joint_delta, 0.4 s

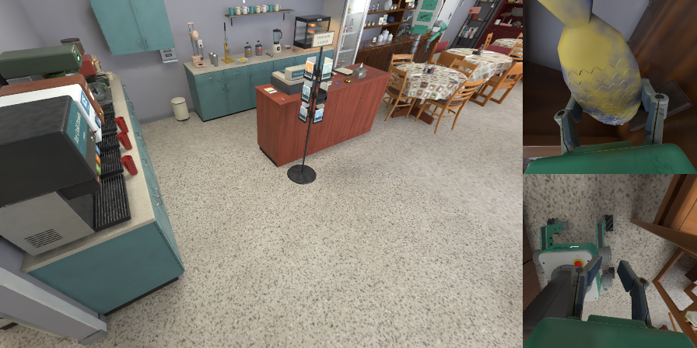R joints 80 9 23 117 -148 -42 -22, 221 -195 621, 0 0 -100, -26 -96 0, 28. L joints 97 3 -10 78 -98 -64 -69, 564 584 856, 19 96 -23, 57 -30 -77, 83. Torso joints 348. Base. Camera -6470 -1608 2044, 51 53 -68, 72 -70 -1

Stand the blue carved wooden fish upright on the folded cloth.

R501501500502500499500500 L570453517634476477564490 T499 B500500500
